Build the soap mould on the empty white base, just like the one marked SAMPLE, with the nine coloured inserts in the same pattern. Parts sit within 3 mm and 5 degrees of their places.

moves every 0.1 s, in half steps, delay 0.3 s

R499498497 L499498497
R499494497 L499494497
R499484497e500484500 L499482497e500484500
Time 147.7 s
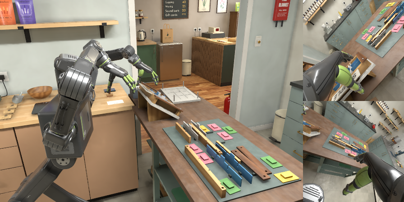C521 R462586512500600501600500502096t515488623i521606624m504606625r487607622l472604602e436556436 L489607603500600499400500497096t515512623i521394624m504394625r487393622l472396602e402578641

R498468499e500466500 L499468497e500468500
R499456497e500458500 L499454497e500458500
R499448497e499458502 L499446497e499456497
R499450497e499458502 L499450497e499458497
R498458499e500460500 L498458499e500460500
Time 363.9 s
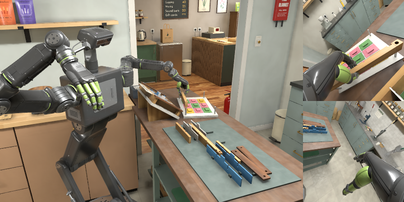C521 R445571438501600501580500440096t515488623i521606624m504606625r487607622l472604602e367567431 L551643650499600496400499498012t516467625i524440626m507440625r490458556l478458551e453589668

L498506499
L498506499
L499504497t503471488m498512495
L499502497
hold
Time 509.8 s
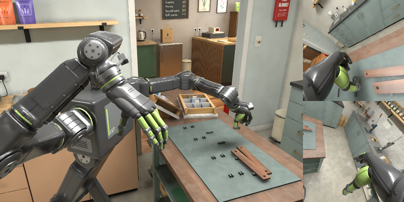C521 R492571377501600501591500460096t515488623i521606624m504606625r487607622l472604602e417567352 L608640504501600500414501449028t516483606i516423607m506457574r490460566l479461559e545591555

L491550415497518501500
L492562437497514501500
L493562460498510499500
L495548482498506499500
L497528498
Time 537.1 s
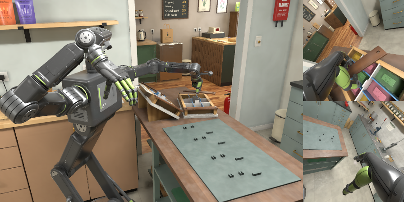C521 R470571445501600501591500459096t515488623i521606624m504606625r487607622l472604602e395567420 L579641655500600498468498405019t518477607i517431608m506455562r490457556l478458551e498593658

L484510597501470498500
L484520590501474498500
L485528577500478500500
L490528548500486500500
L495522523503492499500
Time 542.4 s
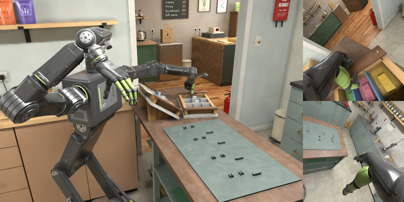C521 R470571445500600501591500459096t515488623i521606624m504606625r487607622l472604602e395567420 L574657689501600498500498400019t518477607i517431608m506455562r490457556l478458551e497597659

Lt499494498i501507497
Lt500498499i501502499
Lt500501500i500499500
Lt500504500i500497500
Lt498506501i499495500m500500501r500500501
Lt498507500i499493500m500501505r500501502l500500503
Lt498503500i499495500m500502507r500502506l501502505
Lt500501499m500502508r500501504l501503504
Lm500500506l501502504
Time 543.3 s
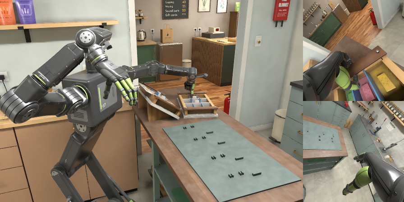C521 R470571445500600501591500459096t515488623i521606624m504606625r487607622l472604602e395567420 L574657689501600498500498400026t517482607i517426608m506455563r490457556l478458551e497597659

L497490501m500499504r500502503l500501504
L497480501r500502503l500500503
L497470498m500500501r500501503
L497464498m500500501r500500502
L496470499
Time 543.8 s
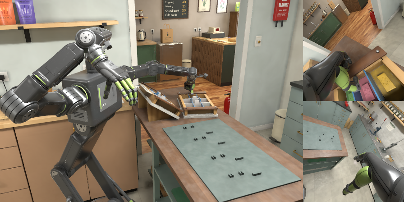C521 R470571445500600501591500459096t515488623i521606624m504606625r487607622l472604602e395567420 L574656689501600498500498400029t516484607i516422608m506457573r490460563l479461558e496596659

L498480499r500499501
L498488499r500499501
hold
hold
hold
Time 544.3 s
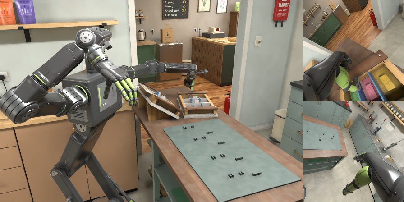C521 R470571445501600501591500459096t515488623i521606624m504606625r487607622l472604602e395567420 L573650689501600498500498400029t516484607i516422608m506456574r490460565l479461559e496595659

hold
L497482498
L497464498
L498436499
Re500500500 L498412499e503478499
L497400498498500499500
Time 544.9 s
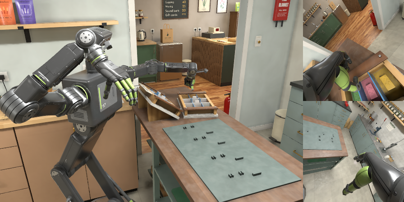C521 R470571445500600501591500459096t515488623i521606624m504606625r487607622l472604602e395567420 L573646689501600498499498400029t516484607i516422608m506456574r490460566l479461559e495595660

L497404498
L496428499
L496454499
L498478499
hold
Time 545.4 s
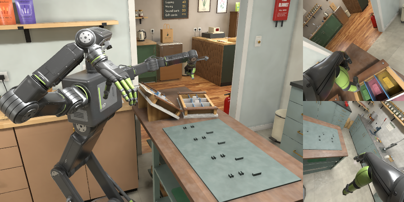C521 R470571444501600501591500459096t515488623i521606624m504606625r487607622l472604602e395567420 L573623689502600497499497400029t516484607i516422608m506456574r490460566l479461559e497589658

hold
hold
hold
hold
hold
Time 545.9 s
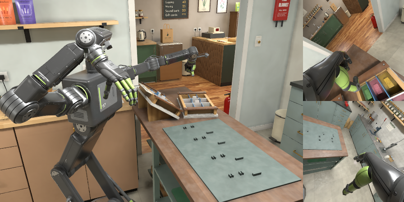C521 R470571445500600501591500459096t515488623i521606624m504606625r487607622l472604602e395567420 L574621689501600497499498400029t516484607i516422608m506456574r490460566l479461559e498589658

hold
hold
hold
hold
hold
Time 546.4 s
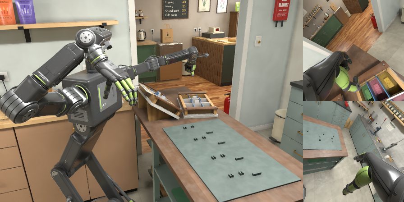C521 R470571445500600501591500459096t515488623i521606624m504606625r487607622l472604602e395567420 L574621689501600498499498400029t516484607i516422608m506456574r490460566l479461559e498589658

done
